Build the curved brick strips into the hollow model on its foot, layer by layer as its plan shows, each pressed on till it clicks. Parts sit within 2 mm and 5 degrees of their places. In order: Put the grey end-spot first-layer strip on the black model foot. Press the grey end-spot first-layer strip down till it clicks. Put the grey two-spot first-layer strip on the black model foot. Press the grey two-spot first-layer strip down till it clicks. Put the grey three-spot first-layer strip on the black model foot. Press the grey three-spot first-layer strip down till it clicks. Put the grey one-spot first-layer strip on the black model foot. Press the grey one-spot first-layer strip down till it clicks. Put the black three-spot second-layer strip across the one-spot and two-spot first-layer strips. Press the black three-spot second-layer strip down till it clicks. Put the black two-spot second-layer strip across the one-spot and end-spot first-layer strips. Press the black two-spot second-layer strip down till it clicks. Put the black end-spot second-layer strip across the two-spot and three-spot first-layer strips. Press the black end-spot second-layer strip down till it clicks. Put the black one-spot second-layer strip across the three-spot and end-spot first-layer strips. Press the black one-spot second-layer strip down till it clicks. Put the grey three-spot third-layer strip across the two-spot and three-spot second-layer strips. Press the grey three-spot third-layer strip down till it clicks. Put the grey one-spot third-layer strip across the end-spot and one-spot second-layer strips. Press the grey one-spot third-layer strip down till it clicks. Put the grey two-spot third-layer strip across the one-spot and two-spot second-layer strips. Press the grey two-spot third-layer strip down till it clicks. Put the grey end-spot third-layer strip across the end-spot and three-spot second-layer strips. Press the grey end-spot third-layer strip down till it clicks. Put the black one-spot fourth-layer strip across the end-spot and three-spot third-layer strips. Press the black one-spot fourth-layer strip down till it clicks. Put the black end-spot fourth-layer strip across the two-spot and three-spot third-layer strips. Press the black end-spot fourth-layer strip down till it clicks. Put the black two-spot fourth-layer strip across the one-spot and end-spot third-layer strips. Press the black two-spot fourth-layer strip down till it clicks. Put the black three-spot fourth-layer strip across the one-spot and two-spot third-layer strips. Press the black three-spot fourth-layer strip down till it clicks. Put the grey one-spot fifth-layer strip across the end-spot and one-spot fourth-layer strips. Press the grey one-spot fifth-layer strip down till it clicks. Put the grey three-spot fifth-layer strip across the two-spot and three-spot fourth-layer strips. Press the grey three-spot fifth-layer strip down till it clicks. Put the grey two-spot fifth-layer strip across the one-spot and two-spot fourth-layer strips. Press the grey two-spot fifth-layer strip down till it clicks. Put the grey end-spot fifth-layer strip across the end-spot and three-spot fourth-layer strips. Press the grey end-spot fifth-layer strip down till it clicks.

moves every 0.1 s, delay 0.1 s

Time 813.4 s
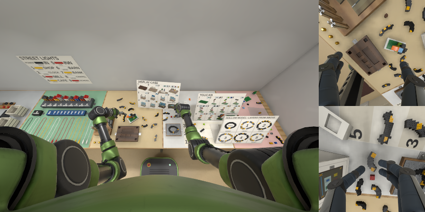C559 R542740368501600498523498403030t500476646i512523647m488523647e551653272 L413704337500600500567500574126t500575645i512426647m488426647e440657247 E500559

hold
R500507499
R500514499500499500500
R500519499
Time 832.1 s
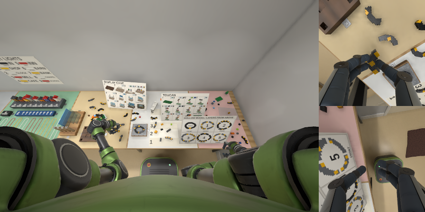C559 R622720279500600500495500400026t500478645i512521647m488521647e538656240 L401727324500600500568500574013t500516645i512487646m488487646e442657244 E500559

B501444500
B500450500
B500456500
B500463500
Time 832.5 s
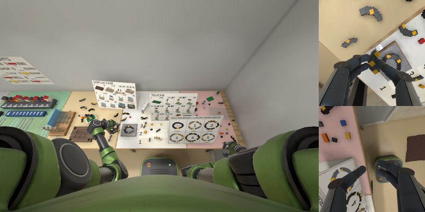C559 R622720279499600500495500400026t500478645i512521647m488521647e537656240 L401727324500600500568500574013t500516645i512487646m488487646e441657244 E500559

B501471500
B500479500
B500487500
hold
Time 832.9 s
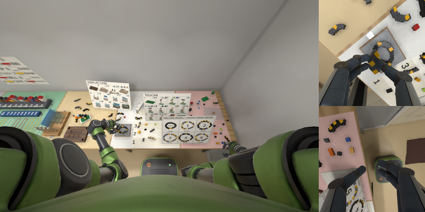C559 R622720279499600500495500400026t500478645i512521647m488521647e537656241 L401727324500600500568500574013t500516645i512487646m488487646e441657244 E500559

hold
hold
hold
hold
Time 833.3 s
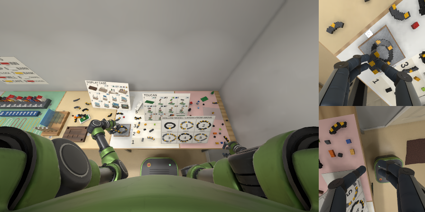C559 R622719279500600500495500400026t500478645i512521647m488521647e539656241 L401727324500600500568500574013t500516645i512487646m488487646e442657244 E500559

hold
hold
hold
hold
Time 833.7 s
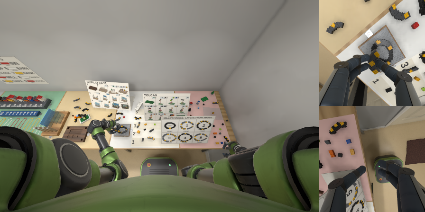C559 R622719279500600500495500400026t500478645i512521647m488521647e538656241 L401727324500600500568500574013t500516645i512487646m488487646e442657244 E500559

L498508500
L498516500
L497525501499500501500
L497530501
